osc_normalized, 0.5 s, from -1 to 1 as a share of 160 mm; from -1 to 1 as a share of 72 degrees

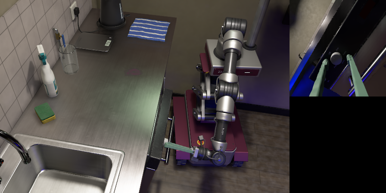R 631 -382 753, -16 -97 17, -72 -1 -70, 63. Camera 1503 -501 1940, -71 0 -70, -2 100 2

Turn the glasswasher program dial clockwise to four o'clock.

[-0.017, -0.017, 0.011, 0.002, 0.000, 0.002, 0.53]
